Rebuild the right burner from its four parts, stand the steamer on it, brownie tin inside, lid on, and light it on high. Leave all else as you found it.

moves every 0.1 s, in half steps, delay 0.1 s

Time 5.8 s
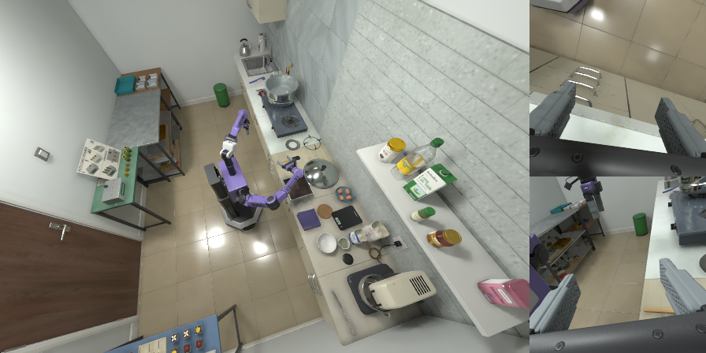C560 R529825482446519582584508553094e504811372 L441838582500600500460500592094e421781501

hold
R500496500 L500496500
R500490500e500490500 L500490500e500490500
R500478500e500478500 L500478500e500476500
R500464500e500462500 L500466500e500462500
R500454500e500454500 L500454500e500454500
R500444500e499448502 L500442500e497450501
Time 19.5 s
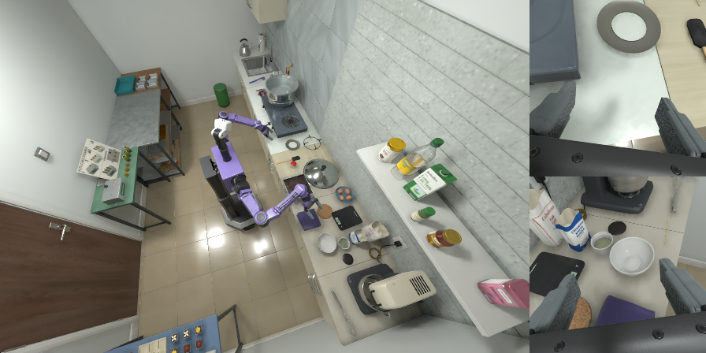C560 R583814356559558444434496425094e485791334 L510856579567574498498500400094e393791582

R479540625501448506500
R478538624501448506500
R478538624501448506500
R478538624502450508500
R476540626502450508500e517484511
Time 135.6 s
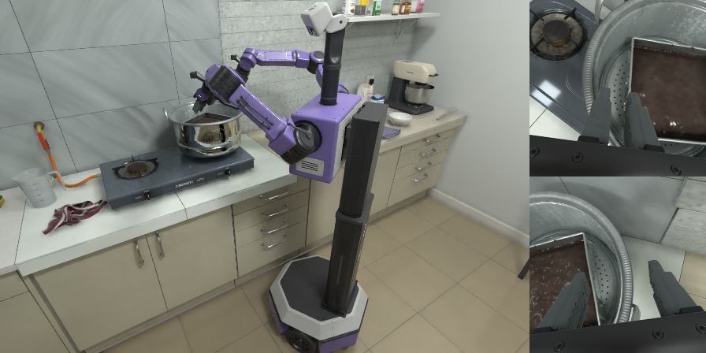C532 R459608647449578536557499582070e572573634 L425613567445575537554498584020e473558463

R612504570504518502500 L553556406507512508500
R615516567504516502500 L541580419507514508500
R613526566504516502500 L530598434508514509500
R610538566503516503500 L513614451508512509500
R608548565503518503500 L502622466507512508500
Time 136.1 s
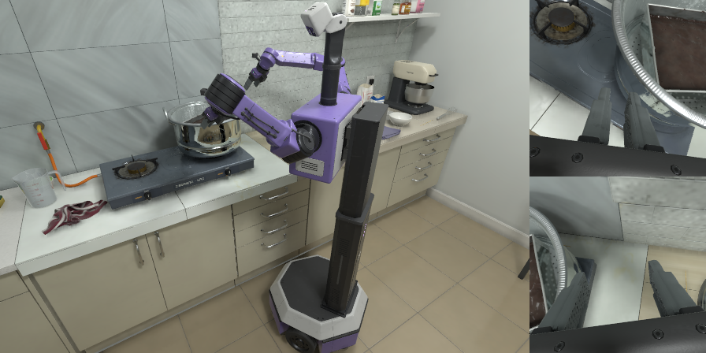C532 R485610662452575545567498574070e596583639 L435628548444568547562497578020e472564443

R605556565504518502500 L495628476507510508500
R602560562504518502500 L493628480507510508500
R601562561504516502500 L491628481507510508500
R602564559505516503500 L489626481507512508500
R602564559505516503500 L491598484505508506500
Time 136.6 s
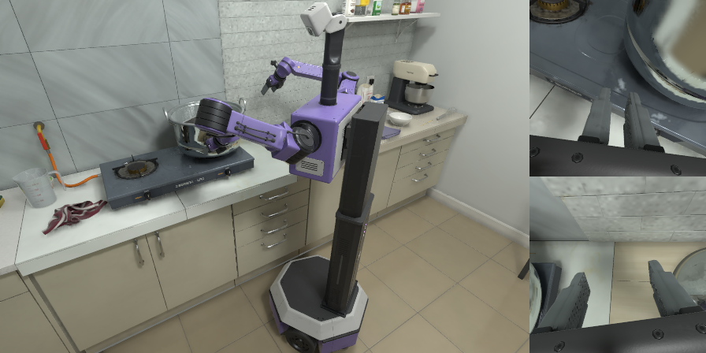C532 R508623676456573553576498565070e615608638 L434657543445563555569497573020e462581441

R602566559504518502500 L495554491
R604566561504518502500 L497516497501502502500
R604566561504518502500
R605566562504518502500
R604564561504516502500
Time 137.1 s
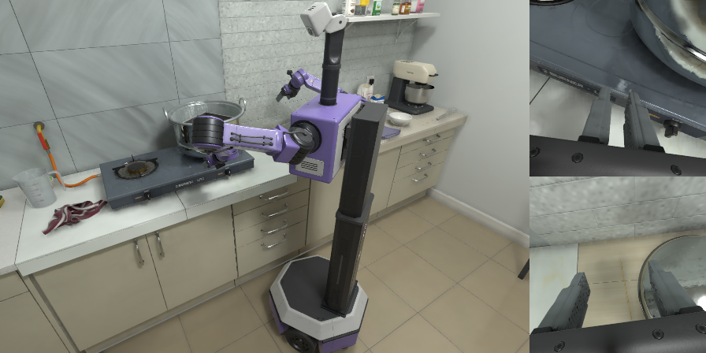C532 R531637689461570560583499555070e626632627 L433667541445560558571497570020e460587440

R604564561504516502500
R604564561505516503500
R602564559505518503500
R602564559505518503500
R601564558504516502500
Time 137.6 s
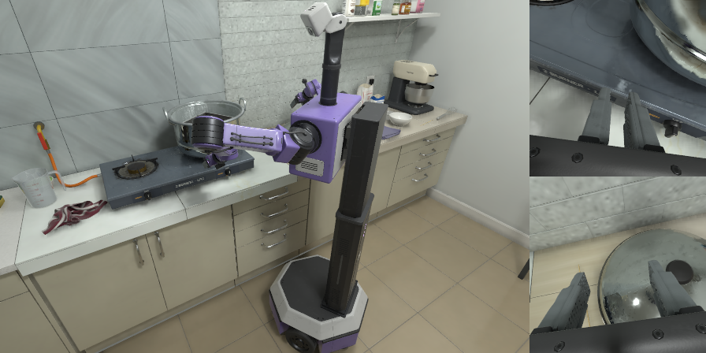C532 R554652703467566567590499545070e632645613 L433667541445560558571497570020e460587440

R602564557504516502500
R581550544504512502500
R545528524503508503500
hold
hold
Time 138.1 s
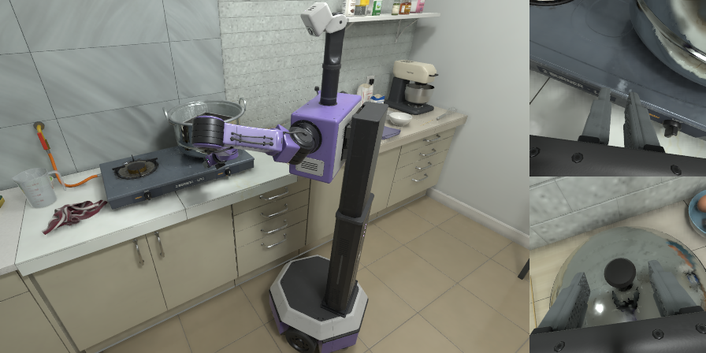C532 R572663712472564571593500536070e633650607 L433667541445560558571497570020e460587440

hold
hold
hold
R498498501
R498498501 L498500501
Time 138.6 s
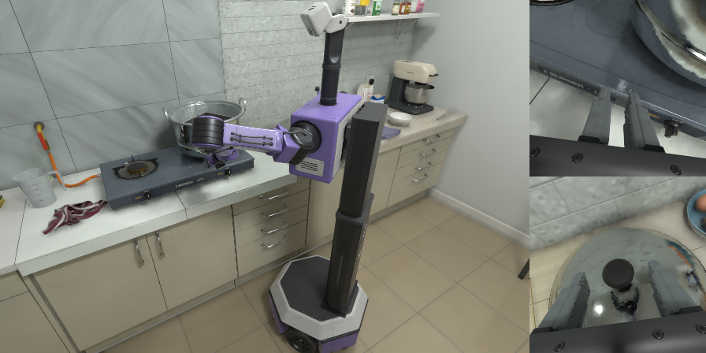C532 R572663712472564572593500536070e633650607 L433667541445560558571497570020e460587440

hold
hold
hold
R495520510e502490509
R490538519499500498500e502484514
